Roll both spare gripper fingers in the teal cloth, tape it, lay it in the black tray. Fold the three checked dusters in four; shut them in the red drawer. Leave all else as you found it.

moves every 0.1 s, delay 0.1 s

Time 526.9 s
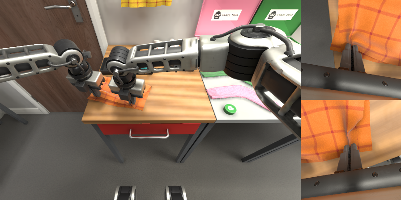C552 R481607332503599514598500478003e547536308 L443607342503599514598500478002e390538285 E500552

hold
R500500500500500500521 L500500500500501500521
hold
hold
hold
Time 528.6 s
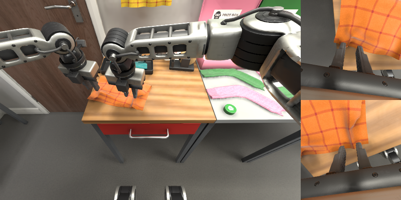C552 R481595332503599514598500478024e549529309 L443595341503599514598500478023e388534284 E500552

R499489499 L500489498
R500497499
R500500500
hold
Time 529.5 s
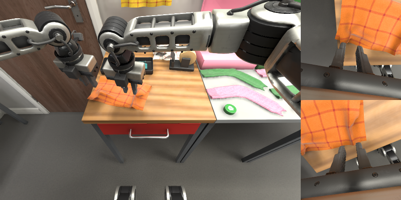C552 R483589331503599514598500479032e552526309 L444590340503599513598500478031e389532285 E500552

R532493508500498501500 L524501503
R531493508500498501500 L524502502498501501500
R532493509500498500500 L524502502497501501500
R532493509500498500500 L525502502497501500500
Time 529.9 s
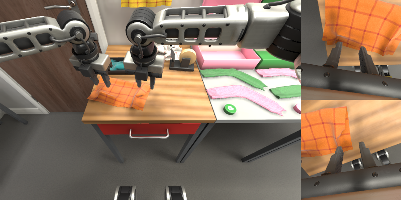C552 R497586335501599514598502481036e566525308 L455590341502600510597501476037e397533292 E500552

R531492510500498500500 L525503502498501500500
R531491512500498500500 L526504502498501501500
R530491515500497500500 L527506502498501501500
R529491516500496499500 L527507503498501500500
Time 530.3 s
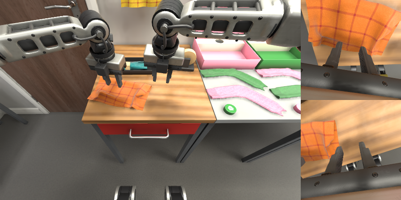C552 R510583340500599515599502484036e577523305 L466592342501600505597500475037e406534298 E500552

R528490517500496499500 L528507503498501500500
R528490518500496499500 L528507502498501501500
R529490518500496499500 L528508501498500501500
R528490517500496499500 L526509502498500500500
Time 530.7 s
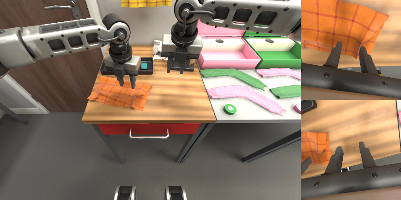C552 R523578347500599515600501490036e585522302 L478595343500600502596501473037e417536304 E500552

R526491517500496500500 L523509502498501500500
R524494517500496500500 L516510501
R521495517500497499500 L509512501
R518496517500497499500 L504513501
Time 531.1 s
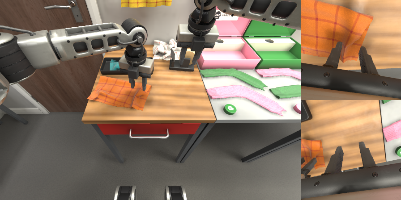C552 R534575355499599514600501497036e589521300 L488599344499600499596500473037e427538306 E500552

R515497516500497499500 L503512500
R510499510 L501508500
hold
hold
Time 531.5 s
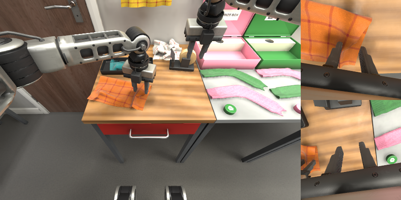C552 R541573361500599514600500500036e589521300 L489604344499600499596500473037e428540306 E500552

R500500500
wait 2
L500504500
L500508500
L500510500
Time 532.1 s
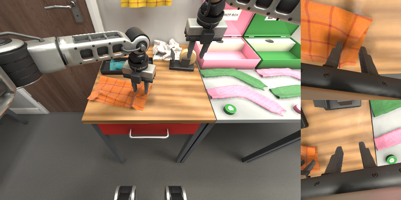C552 R541573361500599514600500500036e590521300 L489604344500600499596500473037e428541306 E500552

L501509500501500500500
L501509500
L500509500
hold
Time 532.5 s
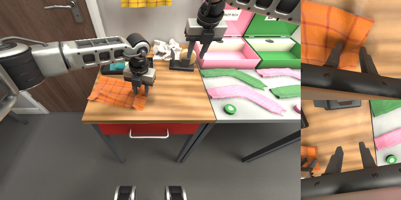C552 R541573361500599514600500500036e590521300 L489608344500600500596500473037e429543306 E500552

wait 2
L500500500
hold
L500501500
L500502500
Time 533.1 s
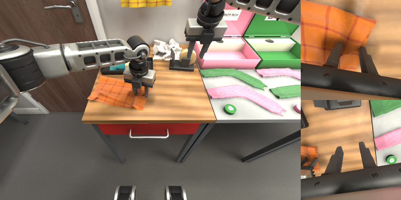C552 R541573361500599514600500500036e590521300 L489610344500600500596500473037e429543306 E500552

L500502500
L500502500
L500502500
L500502500
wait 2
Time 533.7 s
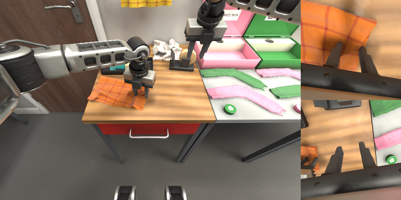C552 R541573361500599514600500500036e590521300 L489611344500600500596501473037e429544306 E500552

L500502500500499500497
hold
L500503500500500500497
hold
L500503500500500499497
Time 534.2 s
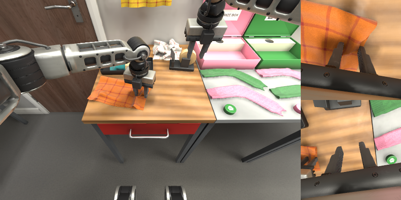C552 R541573361500599514600500500036e590521300 L489611344499600500596501473032e429544306 E500552

hold
L500503499499500500497
hold
L500503500500500500497
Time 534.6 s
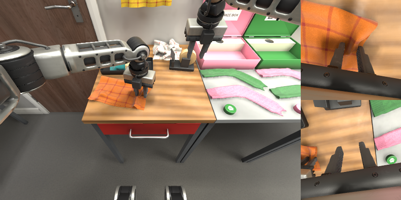C552 R541573361500599514600500500036e590521300 L489610344500600500596500473027e429544306 E500552

hold
L500503499500500500497
hold
L500503499499500500497
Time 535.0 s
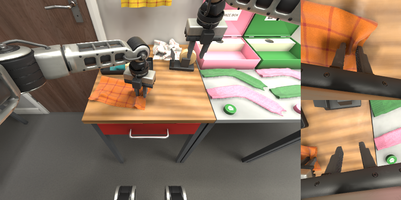C552 R541573361500599514600500500036e590521300 L489610344500600501596501473023e429544306 E500552

hold
L500504500500500500497
hold
L500503499500500500497
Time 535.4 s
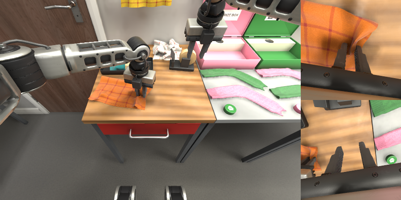C552 R541573361500599514600500500036e590521300 L489611344499600500596501473018e429544306 E500552

hold
L500503500499500500497
hold
L500504499500500499497
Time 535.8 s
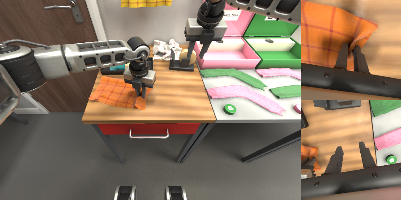C552 R541573361500599514600500500036e590521300 L489610344499600500596501473014e429544306 E500552

hold
L500503499500500500497
hold
L500504499499500500497
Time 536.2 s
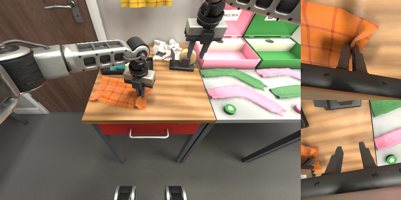C552 R541573361500599514600500500036e590521300 L489610344500600501596500473008e429544306 E500552

hold
hold
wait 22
L499497501
L497493501
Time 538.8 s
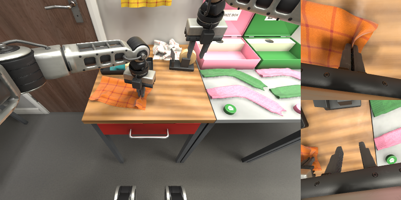C552 R541573361500599514600500500036e590521300 L489610344500600500596500473003e429544306 E500552

L497490501500499500500
L497489500
L497488501
L497489501
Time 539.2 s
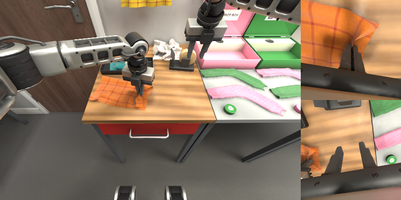C552 R541573361500599514600500500036e590521300 L488606344500600500597500474003e427541306 E500552

hold
L500498500
hold
L500500500
hold
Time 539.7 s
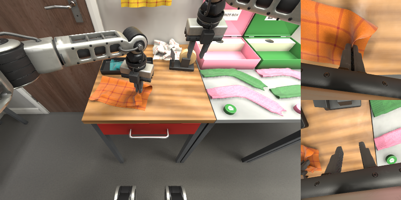C552 R541573361500599514600500500036e590521300 L487604345500600500597500474003e427540306 E500552

hold
hold
hold
L499500499500499500500
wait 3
L503505499
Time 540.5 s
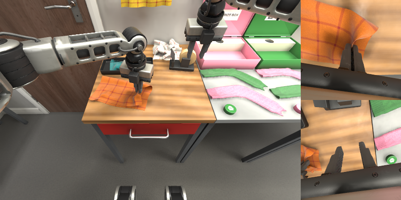C552 R541573361500599514600500500036e590521300 L487604344500600500597500475003e427540306 E500552

L506509498
L507510498500501500500
L506508498
L503505499
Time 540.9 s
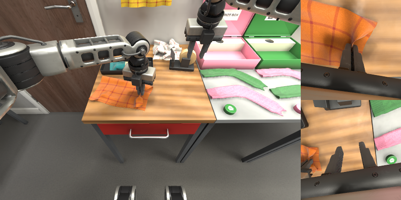C552 R541573361500599514600500500036e589521300 L489607344500600500597500474003e428542306 E500552

hold
L500501500
hold
L500500500500500500540
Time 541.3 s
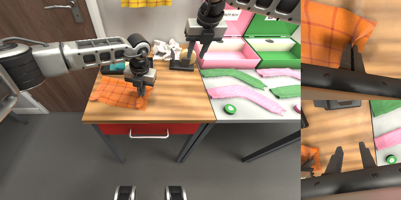C552 R541573361500599514600500500036e590521300 L490608343500600500597500474003e429543306 E500552

L500500500500500500540
L500500500500500500536
hold
hold
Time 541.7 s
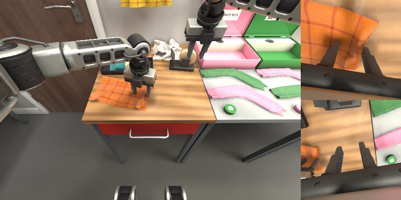C552 R541573361500599514600500500036e590521300 L490608343500600500597500474050e429543306 E500552

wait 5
L500493500
L500486501
L498484502
L495486503500499500500
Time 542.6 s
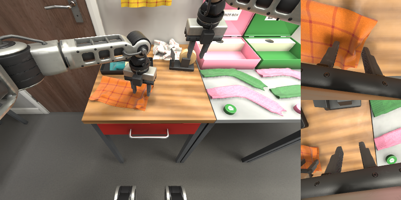C552 R541573361500599514600500500036e590521300 L490605343500600500597500474050e429541306 E500552

L489489504
L483492506
L479495508500499500500
L476496509
